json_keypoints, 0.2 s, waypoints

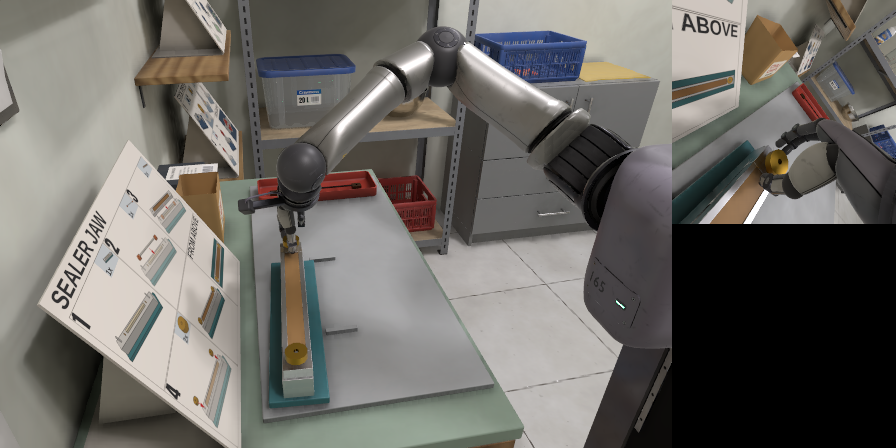R 497 -318 87, 0 1 -100, 7 -100 -1, 37, tips 13 14 104, 20 64 106, 5 64 105, -8 34 55. Base. Camera 525 413 544, -13 -85 -51, -99 16 -1
{"arm": {"points": [496.3, -318.8, 207.1, 494.8, -289.3, 87.4, 498.6, -346.0, 86.8], "thumb": [12.8, 14.4, 104.4], "index": [19.6, 63.9, 105.5], "middle": [5.1, 63.7, 104.9], "ring": [-8.3, 33.6, 55.5]}, "base": [0.0, 0.0, 0.000]}

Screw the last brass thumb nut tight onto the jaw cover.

{"arm": {"points": [496.5, -317.1, 207.3, 476.6, -294.9, 87.6, 515.4, -336.7, 87.0], "thumb": [12.0, 14.5, 104.4], "index": [19.5, 63.5, 105.5], "middle": [5.2, 63.3, 104.9], "ring": [-8.3, 33.7, 54.9]}}
